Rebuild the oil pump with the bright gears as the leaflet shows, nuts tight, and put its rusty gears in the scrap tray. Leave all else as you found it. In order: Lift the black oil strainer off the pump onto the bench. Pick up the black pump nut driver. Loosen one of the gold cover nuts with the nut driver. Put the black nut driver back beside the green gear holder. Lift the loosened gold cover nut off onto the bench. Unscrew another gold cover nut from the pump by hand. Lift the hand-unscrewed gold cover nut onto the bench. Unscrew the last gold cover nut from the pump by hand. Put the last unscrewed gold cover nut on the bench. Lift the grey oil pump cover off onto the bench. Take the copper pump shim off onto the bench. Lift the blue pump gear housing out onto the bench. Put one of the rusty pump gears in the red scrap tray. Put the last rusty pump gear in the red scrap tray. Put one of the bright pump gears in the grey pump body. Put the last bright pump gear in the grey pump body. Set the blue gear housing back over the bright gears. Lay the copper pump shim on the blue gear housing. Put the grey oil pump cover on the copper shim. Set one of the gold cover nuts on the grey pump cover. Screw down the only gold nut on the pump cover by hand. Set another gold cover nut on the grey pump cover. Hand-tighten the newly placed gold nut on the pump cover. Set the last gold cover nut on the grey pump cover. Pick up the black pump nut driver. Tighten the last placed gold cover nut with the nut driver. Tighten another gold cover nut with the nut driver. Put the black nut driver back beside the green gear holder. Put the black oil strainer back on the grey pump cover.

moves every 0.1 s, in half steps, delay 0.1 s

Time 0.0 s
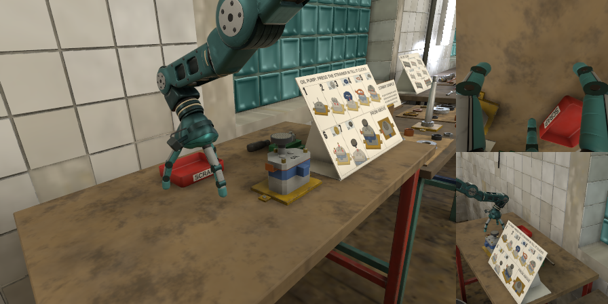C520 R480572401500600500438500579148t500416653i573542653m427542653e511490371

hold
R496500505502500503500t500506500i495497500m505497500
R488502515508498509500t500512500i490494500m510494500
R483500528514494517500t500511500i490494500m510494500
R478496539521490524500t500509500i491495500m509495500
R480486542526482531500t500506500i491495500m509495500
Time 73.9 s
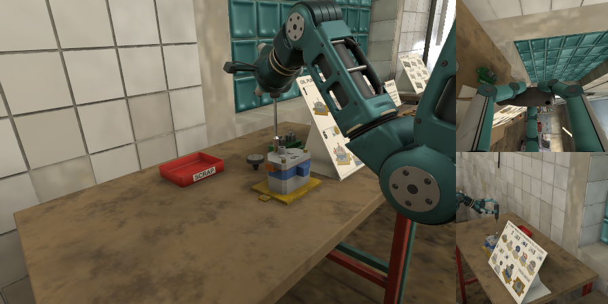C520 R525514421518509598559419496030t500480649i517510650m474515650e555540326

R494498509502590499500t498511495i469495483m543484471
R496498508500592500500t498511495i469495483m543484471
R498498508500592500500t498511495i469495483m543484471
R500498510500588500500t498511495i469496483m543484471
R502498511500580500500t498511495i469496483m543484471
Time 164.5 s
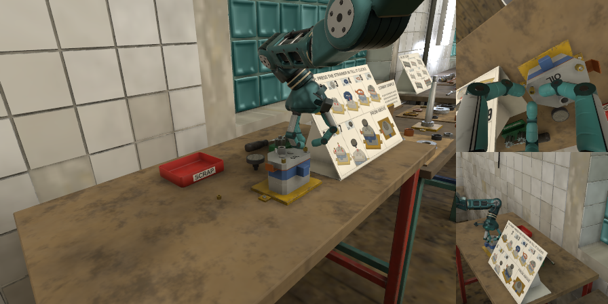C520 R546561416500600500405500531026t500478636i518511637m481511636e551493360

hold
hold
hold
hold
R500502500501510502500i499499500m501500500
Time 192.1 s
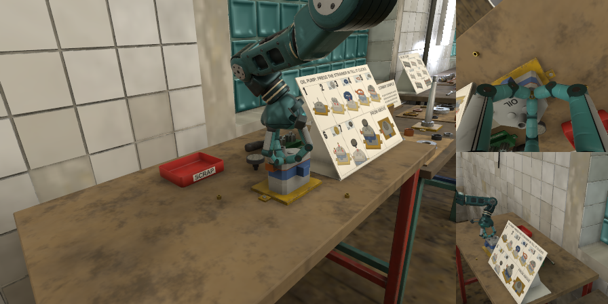C520 R529566402500600500405500532008t500487636i511506636m490506636e544487353

Rt500503497i495497496m504498497
R500498500500478500500t500504498i495497497m505497498
R500498500500434500500
R500500500501396502500
R500500500501380502500i494496496
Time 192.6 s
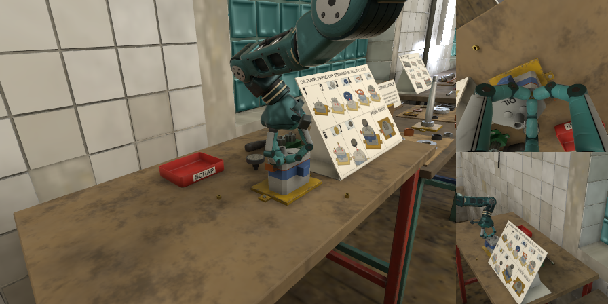C520 R529566402500600499400500503006t500488635i510506635m491505635e546495346

R500500500502378499500t500505497i493496495m505497496
R500500500502378499500t500506497i492495494m506496495
R500500500500378500500m507496495
R501500502500378500500
R501500502503380501500i491495493
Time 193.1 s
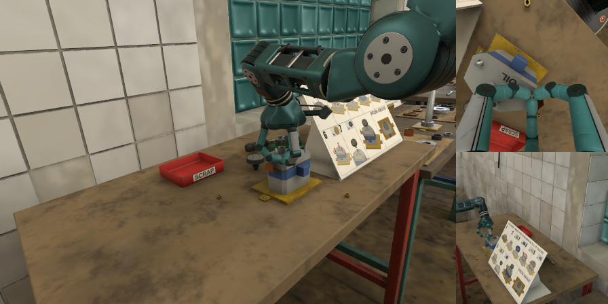C520 R529566401500600499450499414005t500489635i510506635m491505635e556509330

R501500502503382501500
R501500502501400502500t500503498i495497496m504497497
R501500502501440502500t500501500i499499500m501499500
R501500502500494500500t500499500i501500500m499500500
R501502502499554498500t500498500i501501500m499501500
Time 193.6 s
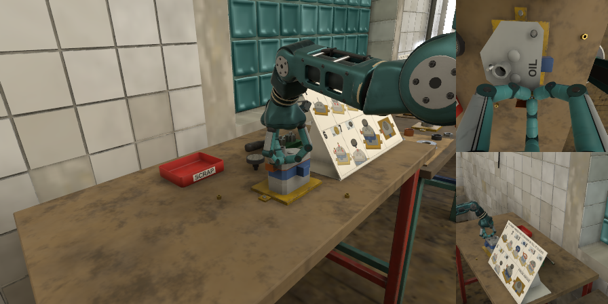C520 R529566401500600501525501403006t500488636i510506636m490506636e562513325

R500502500497598499500t500498499i502501499m499501499
R498502501500618500500t500497499i503501499m498501499
R498500501500622500500i502501500
R498500501500622500500
R500498500499624498500t500499501
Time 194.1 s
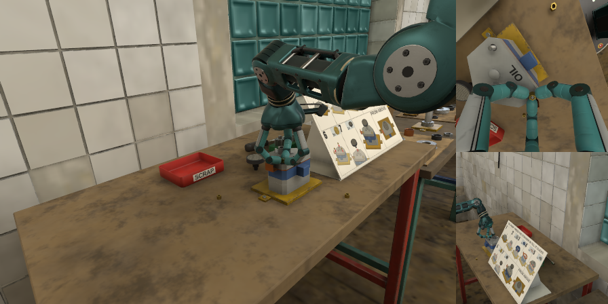C520 R529566402499600500441499419013t500485635i513508635m488507635e553507333

R500500500499622498500i501500501m498501501
R500498500499622498500t500499501
R500500500499622498500
R500500500499608498500t500503501i497498500m502499501
R502498499497568499500t500504501m503498501
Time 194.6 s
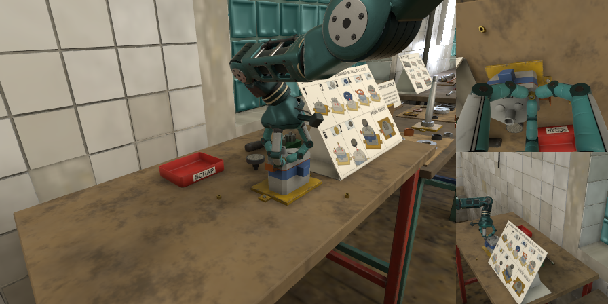C520 R529566402500600501401500512015t500484636i514508636m486508636e544490351

R502498499497512499500t500504501i496498501
R500500500498446501500t500500499i499500500m500500499
R499502498501402502500t500502498i496498497m503498497
R499502498500380500500t500505495i493496493m506496494
R500500500502376499500t500507495i492495493m508495494
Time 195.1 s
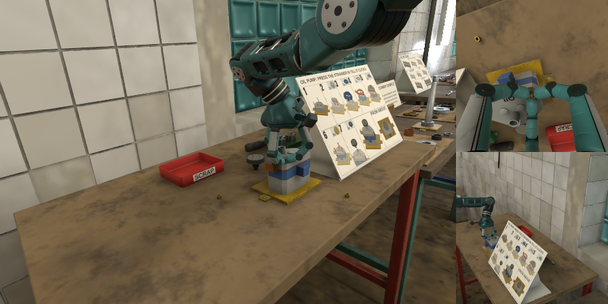C520 R529566401499600499401499487008t500487636i510506636m489506635e547498343

R501500502502376499500t500506496
R501498502503378501500t500506497i492495495m507496496
R501498502501378502500t500506497
R501498502501378502500
R501500502501382502500i492495494
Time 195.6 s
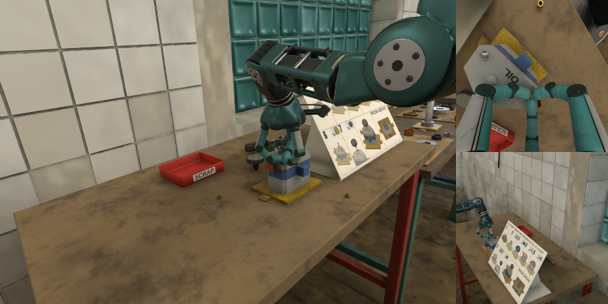C520 R529566401500600499465499406006t500488635i510506635m491505635e558511328

R499500503503394501500t500504497i494496495m505497496
R499500503503432501500t500501499i498499499m502499499
R499500503502482499500t500499500i501500500m499500500
R501500502500544500500t500498500
R500502500497590499500t500498500i501501500m499501500
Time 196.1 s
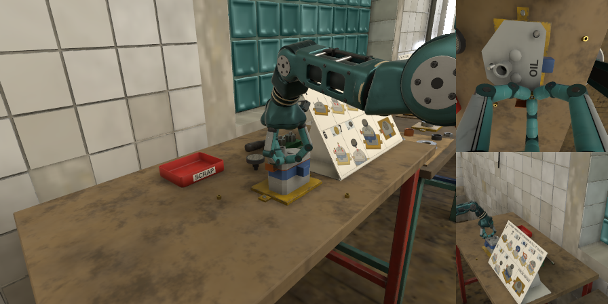C520 R529566401500600500521500402008t500488636i511506636m490506635e562513325

R498502501499616498500t500497500i502501500m498501500
R498500501499622498500
R500500500502624499500i502501499m498501499
R501500502501624497500
R501500502499624498500m499500500
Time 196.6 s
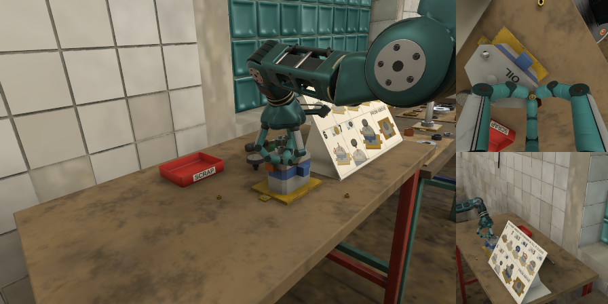C520 R529566402499600500429499430013t500484635i513508636m488507635e551505335

R502498499499624498500
R502498499498624497500t500499501i501500501m499501502
R502498499498614497500t500502501i499499501m501500501
R503498501497574499500t500504501i497498501m503498501
R504498499498524501500
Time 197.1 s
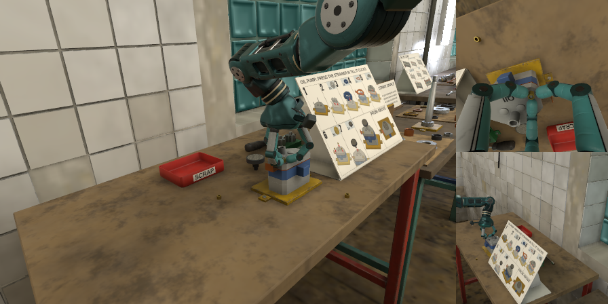C520 R529566402500600500403500525014t500485636i514508636m487508636e544488352

R502500499500460500500t500499500i500500499m499500500
R499500498500410500500t500501498i497498497m502499497
R499500498500384500500t500504496i493496494m506497495
R500500500500376500500t500507495i491495493m509495493
R500500500502376499500i492496495m507496496
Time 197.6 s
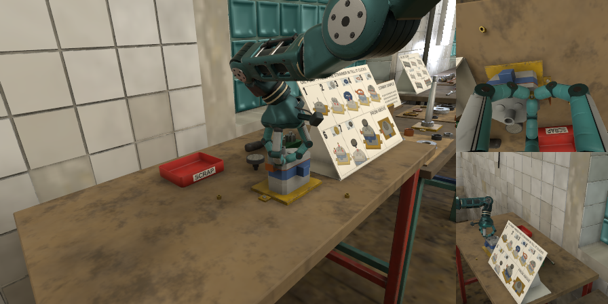C520 R529566402499600499405499470007t500487635i511506635m491505634e549501340

R503500501502378499500t500507497i492495495
R502500499500380500500t500506497
R503500501500378500500
R503500501501380502500i492495494
R501500502501388502500t500504497i493496495
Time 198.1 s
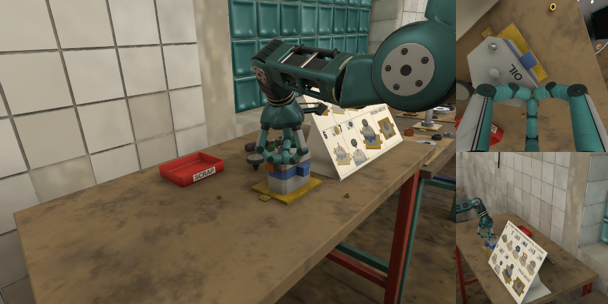C520 R529566401501600499481499402006t500489635i510506635m491505634e559512327

R501500502501424502500t500501499i497498498m502499499
R501500502501470502500t500499500i501500500m500500499
R501502502500532500500t500499500i501501500m499500500
R500502500498582501500t500498500i502501500m499501500
R498502501498612501500t500497500i502501500m499501500
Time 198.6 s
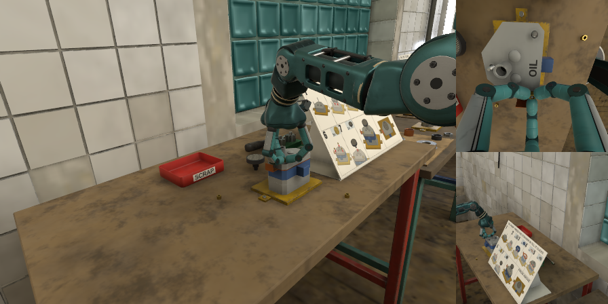C520 R529566402501600500509500400009t500488635i511506635m489506635e560512326

R498502501500622500500i502501500m499501499
R498500501499624498500
R500500500499622498500
R500498500499622498500t500499500m499501501
R500500500499622498500t500499501i501500501m498501502
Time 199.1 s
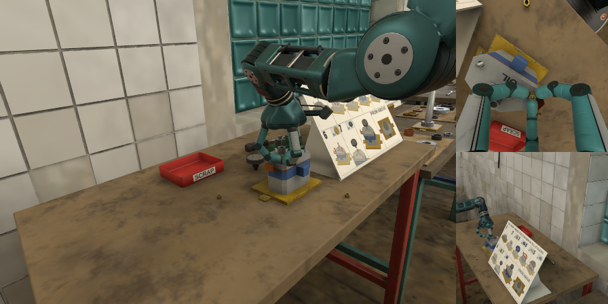C520 R529566402499600500417499444013t500485635i513508635m488507634e550503338

R498498501499622498500
R500498500499618498500t500501501i500500501m500500502
R502498499499584498500t500505501i496498501m503498501
R503498501500540500500
Rt500501499i499499499m501499499
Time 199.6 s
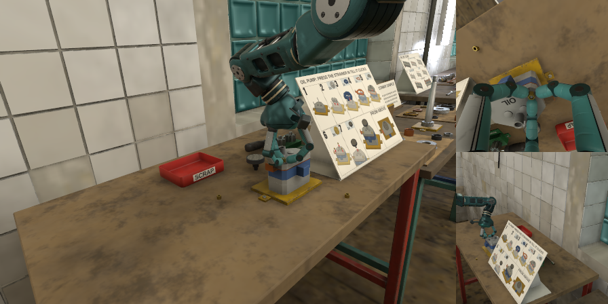C520 R529566402500600500405500530011t500487637i512507637m488507636e544487353

Rt500502497i496498496m504498497
Rt500504497i494497495m505497496
Rt500503498i495497497
R500500500500498500500t500503498i495497497m505497497
R498500501500462500500t500503497m505497496
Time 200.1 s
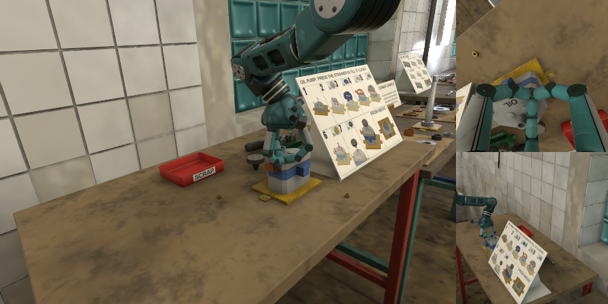C520 R529566402500600500405500531006t500488635i510506635m491505635e544488353

R498500501500416500500i495497496
R500500500500386500500t500504498
R500500500500378500500t500505497i494496495m505497496
R500500500500378500500i493495495m506496496
R500500500500378500500t500505496i492495494m507496495
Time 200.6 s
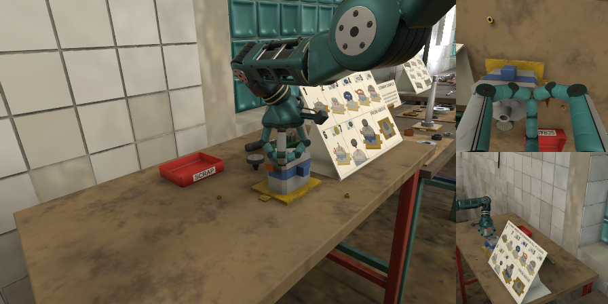C520 R529566402500600499412499453006t500489635i510506635m491505634e550503337

R500500500500378500500
R500500500503378501500t500505497
R501500502503380501500
R501500502501384502500i493496495m506496496
R501500502503416501500t500502499i497498498m503498498
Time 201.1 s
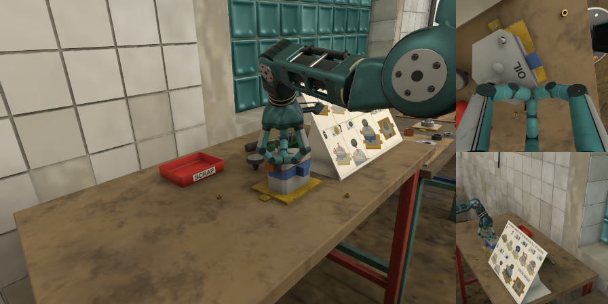C520 R529566401500600499498499400005t500489635i510506635m491505635e561512326

R501500502503460501500t500500499i499500500m501500500
R501500502500520500500t500499500i501500500m499500500
R500500500497574499500t500498500i502501500m499501500
R500502500497608499500t500497500m498501499
R498502501499620498500i502501500
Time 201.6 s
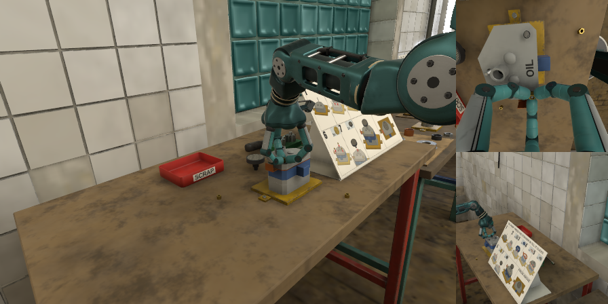C520 R529566401500600500493499400009t500487635i512507636m489506636e559511327

R499500503501622497500
R499498503502622499500m499501500
R500500500500622500500
R500500500499622498500t500499501i501501500m498501501
R500498500499624498500
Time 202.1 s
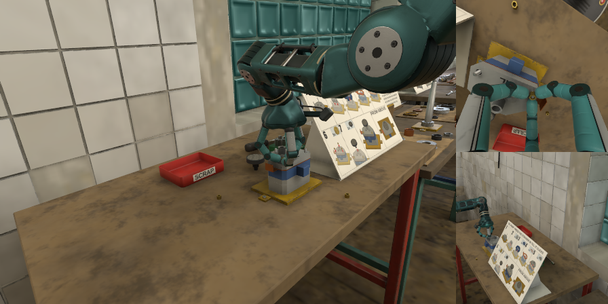C520 R529566402499600500409499458013t500485635i513508636m487507635e548500341

R500498500499622498500i500500501m499501502
R502498499499592498500t500504501i497498501m503498501
R503498501497548499500
R502500499498486501500t500502500i498499500m502499500
R499500498499426503500t500502498i496498497m504498497
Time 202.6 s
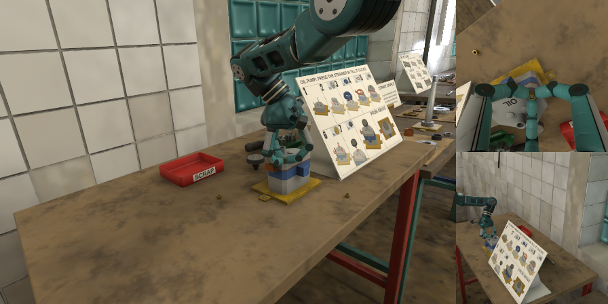C520 R529566402500600500405500531009t500487637i512507637m489506636e544488352

R499500498500390500500t500505496i492496494m507496495
R500500500502378499500t500507495i491495493m509495493
R500500500502376499500
R500498500500378500500
R500498500500378500500m507496495
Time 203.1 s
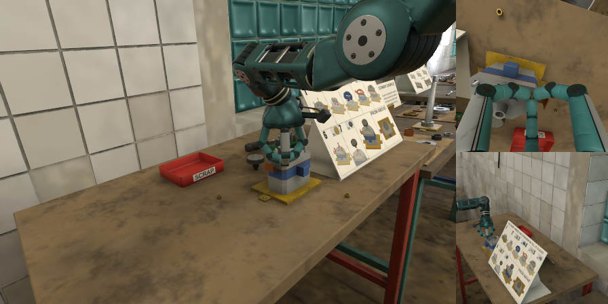C520 R529566401500600499421500439005t500488635i510506635m491505635e552506334

R501498502501378502500
R501498502503378501500
R501498502503382501500
R501498502503408501500t500503498i496498497m504498497
R501498502501450502500t500499500i499500500m501500500
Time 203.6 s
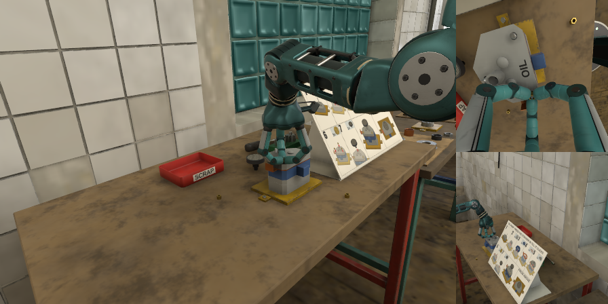C520 R529566401501600500513500401005t500489635i510506635m491505635e562513325

R501498502500508500500i501500500m499500500
R501500502497564499500t500498500i501501500m499501500
R500502500497604499500t500498500i502501499m499501499
R498502501500620500500t500497500i502501499m498501499
R498500501501622497500t500498500
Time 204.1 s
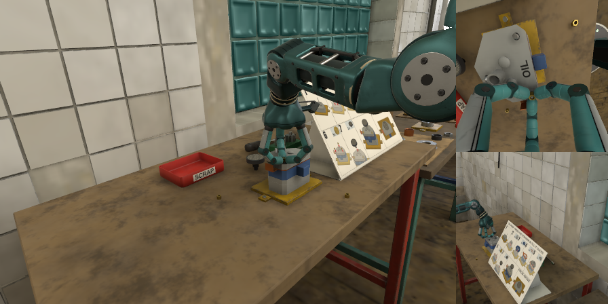C520 R529566401499600499476499403011t500486635i512507635m489507635e557510328

R500500500501622497500
R500500500499622498500
R500500500499624498500
R502498499499624498500i501501501m499501501
R502498499497622499500t500499501
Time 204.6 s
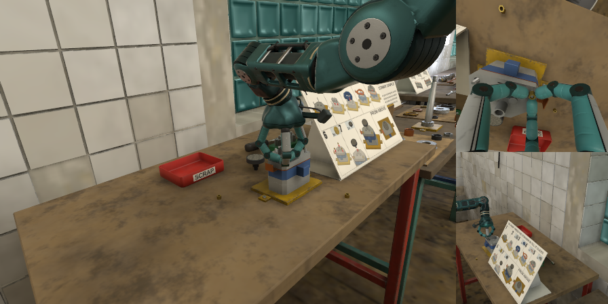C520 R529566402499600501403499475013t500485635i513507635m487507635e547497344

R502498499497600499500t500504501i497498501m503498501
R503498501497556499500i497498501m503498501
R502500499499498498500i496498501m504498501
R499500498500438500500t500500499i499500499m501500499
R499500498500396500500t500503497i496497496m504498496
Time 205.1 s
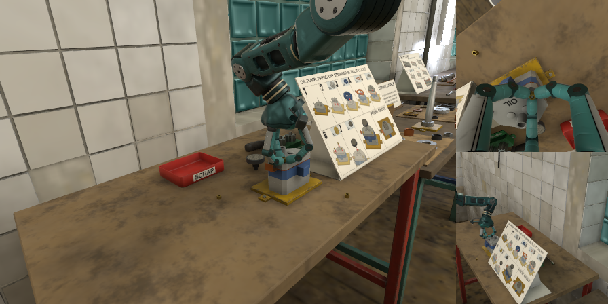C520 R529566402500600500402500522008t500487637i511506637m490506637e545491349

R499500498500378500500t500506495i493496493m507496493
R500500500500376500500t500507495i492495493
R500498500502378499500t500507496i492495494m507496495
R503498501503378501500m507496496
R503498501503378501500
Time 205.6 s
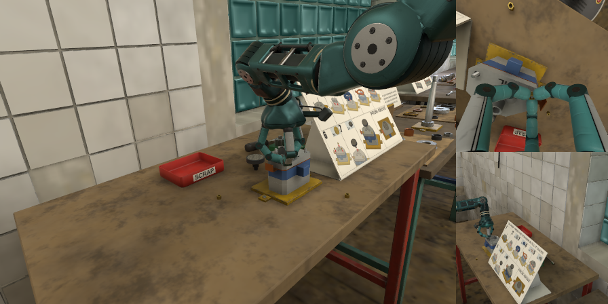C520 R529566401500600499432499427005t500488635i510506635m491505634e554508332

R503498501500378500500
R501498502500380500500
R501498502501400502500t500504498i495497497m504497497
R501498502501442502500t500501500i499499500m501499500
R501498502501496502500t500499500i501500500m499500500
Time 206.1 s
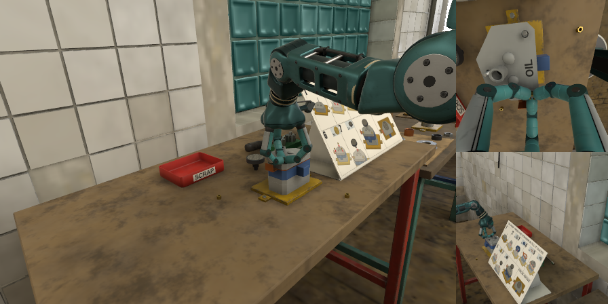C520 R529566401501600500522500402006t500489636i510506635m491505635e562513325

R501500502498554501500t500498499i501501499m499500499
R500502500498596501500t500498499i502501499m499501499
R498502501499618498500t500497500m499501499
R498500501499622498500i502501500m498501499
R498500501499624498500
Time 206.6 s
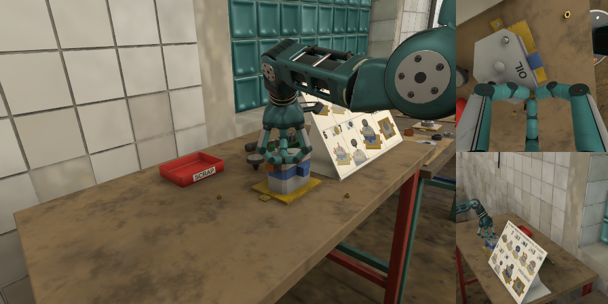C520 R529566402500600500460500408012t500485635i513507635m488507635e555509330

R500500500499622498500
R500500500499622498500m499501501
R502500499499624498500t500499500i501500500
R502500499499624498500i501500501m499501501
R502498499499608498500t500504501i498499501m502499501
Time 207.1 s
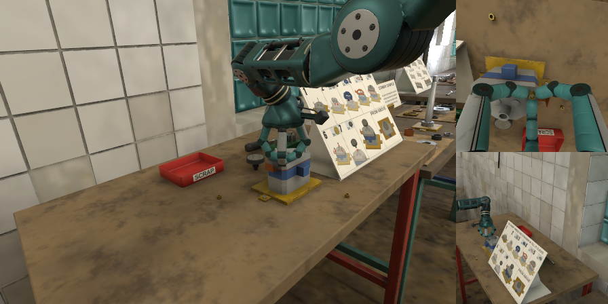C520 R529566402499600500400499492014t500484636i514508635m487508635e545494347

R502496499497566499500i497498501m503498501
R502498499497526499500t500504501i496498501
Rt500500499i499499499m501499499
R499500498500500500500t500502497i497498496m503498496
Rt500504496i494496494m506497495
